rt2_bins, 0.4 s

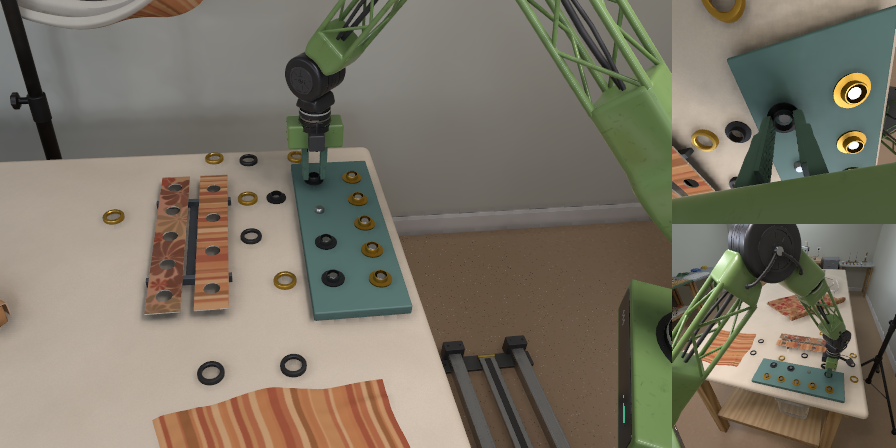R 827 -197 33, 0 0 -100, -89 -46 0, 24. Base. Camera 436 830 784, 24 -74 -62, -94 -34 4

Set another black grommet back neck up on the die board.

0 128 128 121 128 128 128 216 128 128 128
